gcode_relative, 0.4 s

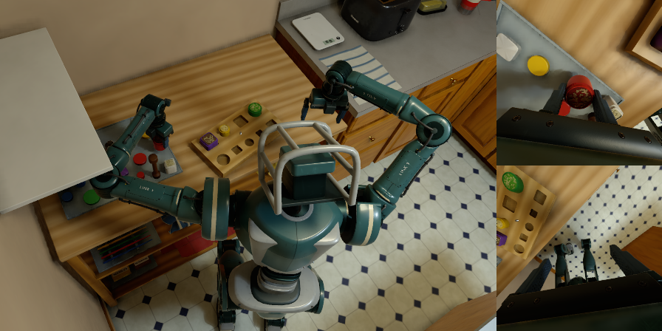R 386 -123 291, 1 0 -100, 0 -100 0, 110. L 409 433 70, 2 0 -100, -57 -82 -1, 48. Base. Camera -431 215 1299, 52 -8 -85, 0 -100 10

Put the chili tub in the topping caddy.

T2 G91 G1 X-16.6 Y-84.1 Z27.9 A-0.2 B-0.1 C-11.7 S38.5
